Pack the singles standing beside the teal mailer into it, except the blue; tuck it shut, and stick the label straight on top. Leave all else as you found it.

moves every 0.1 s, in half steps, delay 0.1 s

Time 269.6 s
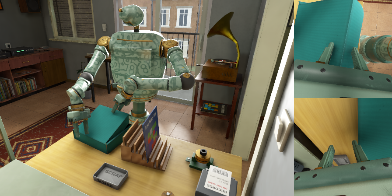C524 R417641450514592465550524583047e401594542 L454631502451586516553515584048e553578488

R504544505 L496504495
R508526514 L492508489
R506512510 L490510485
L489510483497500501500
L488510480
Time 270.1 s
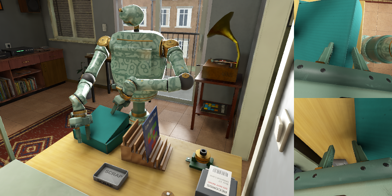C524 R419649451514592463551525582046e404596543 L452633500451586516553515584049e552579488

L490508481
L493506487
hold
hold
hold
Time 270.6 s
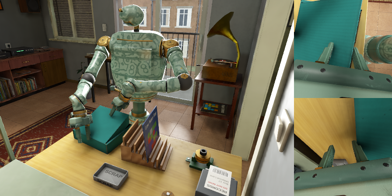C524 R419649451514592463551525582046e404596543 L451634498451586516553515583049e550579488

L497512496490500506500
L499524497484500509500
L500530500483498511500
L500530500483498511500
L502530501
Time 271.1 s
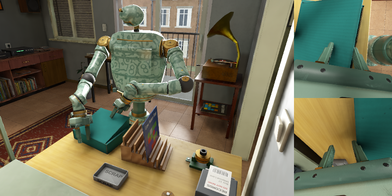C524 R419649451514592463551525582046e404596543 L451639498446584508552526582049e553583490

L503532504500500500500
L504532505521500486500
L504528505542500473500
L503520504546500470500
L499514502539498475507
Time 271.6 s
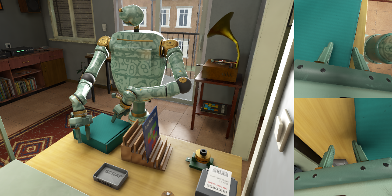C524 R419649451514592463551525582046e404596543 L452646500455586523554506584051e550585490

L499510502522498485500
L501510503508500493500
R501502503
hold
hold
hold
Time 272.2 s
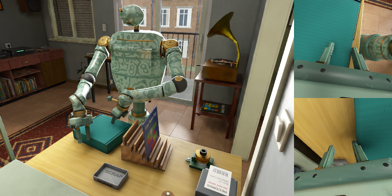C524 R419649451514592463551525582046e404596543 L452646500462586534553490584047e544583489

hold
Le498516508
Le499540522
Le500558534
L500510504e496564541
Le492562544
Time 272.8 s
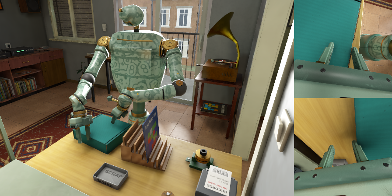C524 R419649451514592463551525582046e404596543 L452646500462586534553490584047e545589492

Le488560546
Le484558550
Le478556552
L500512504e475550555
Le481534540
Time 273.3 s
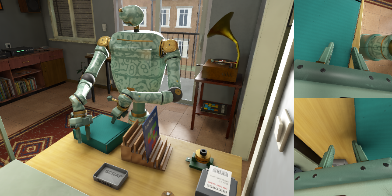C524 R419649451514592463551525582046e404596543 L452646500462586534553490584048e542604504

hold
hold
L500508504501502498474
R500494500 L502486505
R498486499 L508464507
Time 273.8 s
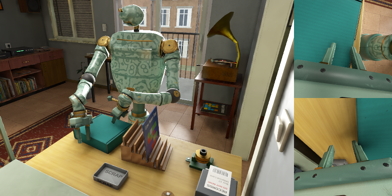C524 R419650451514592464551525583047e404596543 L452646500462586534553491584024e540608509

R496474498 L530446503495500497500
R498472499 L558450502486500497500
R501474503503500499500 L589460501479500497500e585486499
R500478509505500498500 L613472498472500496500e609486514
R501480519509502496500 L626484494470500497500e623480526
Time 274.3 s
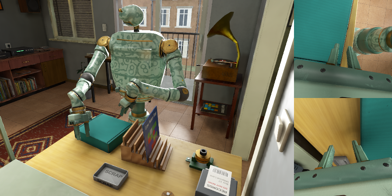C524 R418643451514593465551524583047e403595542 L467635500464590523553500585022e552604506

R503480529514502496500 L629490489467500498500e629472539
R504480539517500493500 L626494478467498498500e627462551
R503476540520500493500 L624494465466498500500e624450561
R504476539519502494500 L621494454467498502500e619434565
R504480534516502495500 L618494444467496502500e610416562
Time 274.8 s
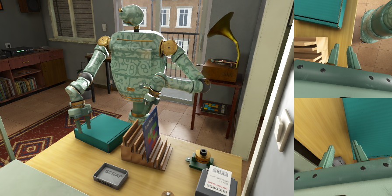C524 R419637459519596478553509585047e400594543 L502632494464593493551526582022e586595517

R502486526512500495500 L609492430467494502500
R500490516509500496500 L600492418469494503500
R500496509 L591490409470494504500
L582490401470492504500e530410507
L576490394472490505500e512444500
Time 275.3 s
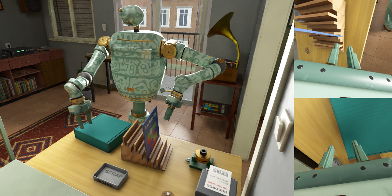C524 R419634464521597486554501584047e399594543 L530630472462586465546550573022e609568529

L572490389472490505500e503480499
L570492385475488504500e498518504
L568494384476486503500
L565498385476486503500
L562504386478484502500
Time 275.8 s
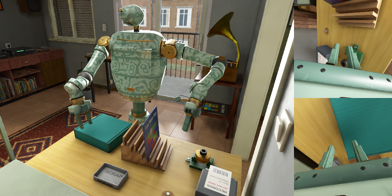C524 R419634464521597486553501585047e399594543 L549628441464573442537568563022e610564529

L560512391479484500500
L556520403481486501500
L553528415484486500500
L549532427487486500500
L547538435489488499500
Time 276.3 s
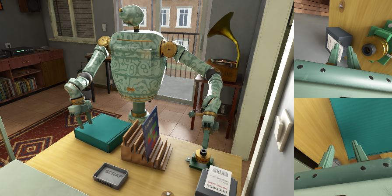C524 R419634464521597486553501584047e399594543 L566633415473562426530578554022e601580524

L546542441491488500500
L540540451493490501500
L531534464494492499500
L513522480
L497508494499498502500
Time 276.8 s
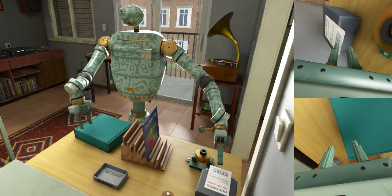C524 R419635464521597486553501585047e399594543 L578643402481556420527582551022e590589516

hold
hold
hold
hold
L498500499
L498500499
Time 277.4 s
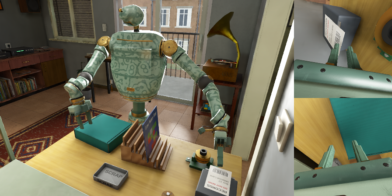C524 R419635464521597486553501585047e399594543 L578643401481556420526582551022e589590515

hold
hold
R500498500500500500460 L494500485
R500498500500500500460 L490500469
R500500500500500500473 L486498463
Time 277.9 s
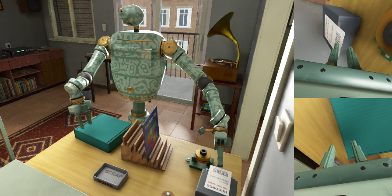C524 R419634464521597486553501585027e399594543 L577643400480556420526582551022e587590513

L487498470
L493498485
hold
hold
hold
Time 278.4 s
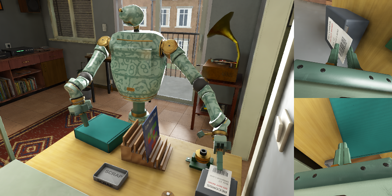C524 R419634464521597486553501585000e399594543 L574643394480556420526582551022e579591507

hold
hold
hold
hold
hold
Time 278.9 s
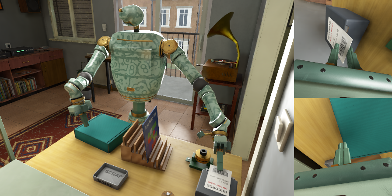C524 R419634464521597486553501584000e399594543 L574643394480556420526582551022e579591507

hold
L504498502
hold
hold
hold
L499498502500500500478
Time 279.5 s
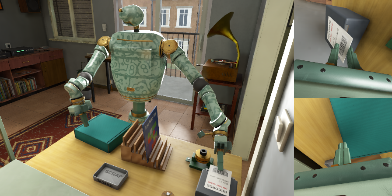C524 R419634464521597486553501585000e399594543 L575643394480556420526582551022e580591507

hold
hold
hold
hold
hold
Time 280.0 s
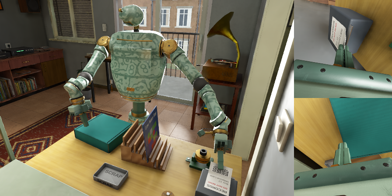C524 R419634464521597486553501584000e399594543 L575641393480554418525583549001e580590507

L499510502
L496492495
L493474487
L490454481
L486450481
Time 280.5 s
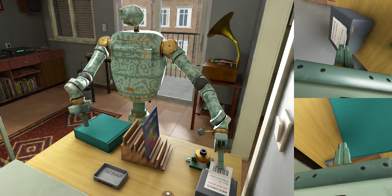C524 R420635464521597486553501585000e399594543 L574638392480556419526582550000e581589506

L487448482
L490448481
L490450481
L488448480
L486446481
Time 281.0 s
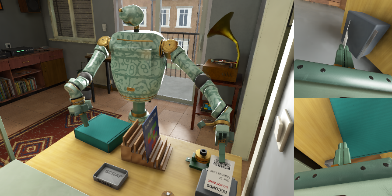C524 R419634464521597486553501585000e399594543 L571625386480556420526582551000e580583502

L472444494496498503500
L450442516491498504500
L432444536488500505500
L422444546486502504500e531516535
L416446550485504503500e520524534
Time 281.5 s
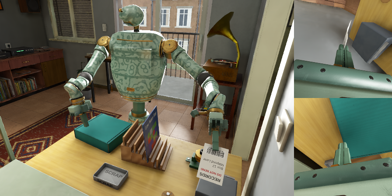C524 R419635464521597486553501585000e399594543 L561610387480552417524585547000e585581504

L415450551485504503500
L416452554485504503500
L414454558484504500500
L415456559485506499500
L415460559486508497500
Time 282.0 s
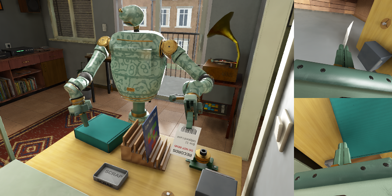C524 R419634464521597486553501585000e399594543 L538596401477539411524591534000e587588511

L415464559487508495500
L415468560488508493500e467534502
L414474565491508491500e461534501
L415478568492508489500
L416486570493508487500
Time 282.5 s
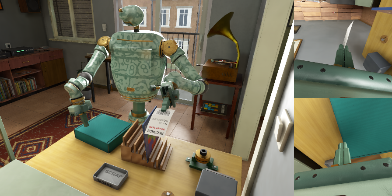C524 R419634464521597486553501585000e399594543 L515587418473530409531593521000e580596513

L418494571494508485500
L421504573497508485500
L422514576500508484500
L426522576501506485500
L428532577506504485500
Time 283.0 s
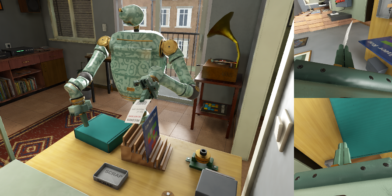C524 R419635464521597486553501585000e399594543 L493586438470530409545588515000e567605513

L434540575509502487500
L436548575511500488500
L438554576513498489500
L442556573514496492500
L441558570515494497500
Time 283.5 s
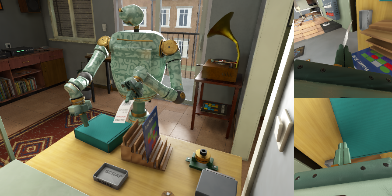C524 R419634464521597486553501585000e399594543 L475598458474541413555580521000e548615520

L439560569516492500500
L436562567516492504500
L435560565516490509500
L428556561516488516500
L422550555516486525500
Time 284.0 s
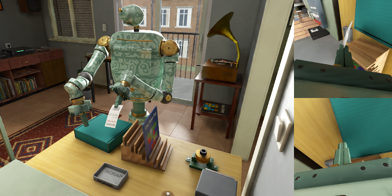C524 R419634464521597486553501585000e399594543 L458614477479553418552577537000e530622535

L425538546512488527500e454498525
L436526533507492524500e469494499
L458514518505494516500e481494489
L483504507502498508500
L497500501
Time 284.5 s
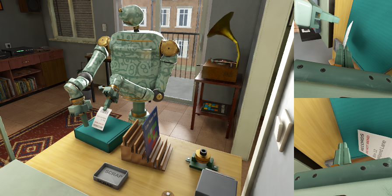C524 R419635464521597486553501584000e399594543 L440623488477556421531582549000e519621541

hold
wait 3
L500500500
hold
hold
hold
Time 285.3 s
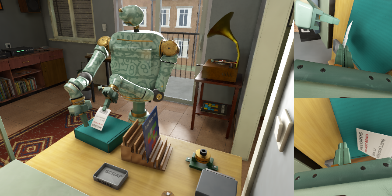C524 R419634464521597486553501585000e399594543 L439623488476556421530582549000e519621540

L505516503
L508532507
L508538511
R504500505 L508536514
R521510516504500505500 L509536516
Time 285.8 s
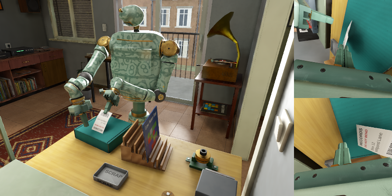C524 R419634464521597486553501584000e399594543 L441630489476556421530582549000e522622541

R539522528506498510500 L509534516
R557530538508498514500 L510534515
R562534541509500516500 L509534512
R550538534508500514500 L508534511
R531538522505500507500 L504530509
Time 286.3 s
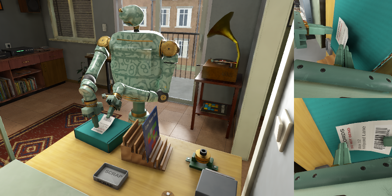C524 R432642473510599492553501585000e404599545 L443639493476556421530582549000e527624543

R515532510 L502520505
R505520503
R502510501
hold
hold
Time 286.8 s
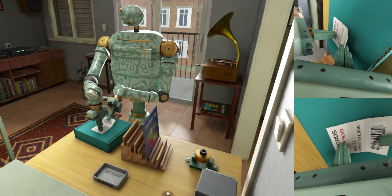C524 R435647475508599493553501585000e407601546 L443643494476556421530582549000e528624543

R501508503 L502498501501500498516
hold
L499500502
L502500501
L516498509500508500500
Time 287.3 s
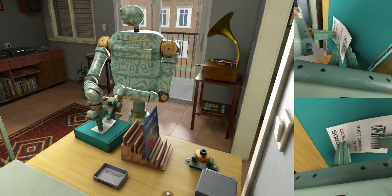C524 R435647475508599493553501585000e407601546 L444643494476557421531581549016e528624544

L533494514500518500500e561502481
L547492510500524500500e582496467
L557490497500526500500
L567488477500528500500
R501506503 L576484466500532500500
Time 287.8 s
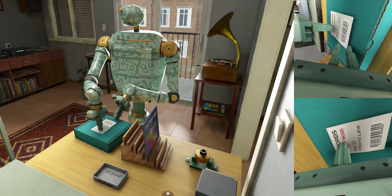C524 R435647475508599493553502585000e407601546 L455641495462557427539581543016e545623538

R503494504 L568484467500528500500
R508484511 L554486472500522500500
R519484536 L528492486
R529494555 L509496496
R523510542
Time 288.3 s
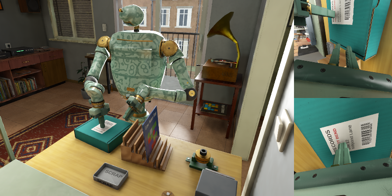C524 R438645480508599493553501585000e406603548 L469638488448557436547582534016e569612525

R512522520
R504518505
R502506501
R503496504
R508484511
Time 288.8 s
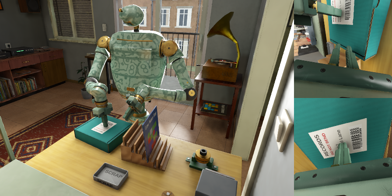C524 R440647484508599493553501585000e406606552 L469638489449557435547582534016e569612525

R520482534e502514517
R532494554
R524512543
R512522520
R504518505
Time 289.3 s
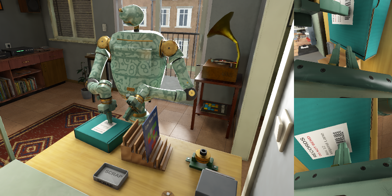C524 R446647493508599493553501585000e406609557 L469638489449557435547582534016e569612525

R500506500
R500490500
R500474500
R500476500
R500490500
